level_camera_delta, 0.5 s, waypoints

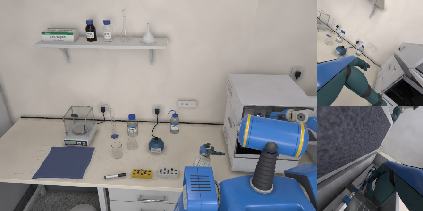R 663 802 1356, 7 31 95, -99 17 2, 0, tips 18 39 106, 19 51 107, 7 44 69. L 317 941 1199, 83 27 48, 53 -12 -84, 96, tips 15 12 123, 21 -106 124, 4 -106 125. Base. Camera 2131, 0 48 88, 100 0 0

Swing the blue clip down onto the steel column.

R500502500500500500500t500501499i500499499m500500500 L500500500500500500500 B500500500
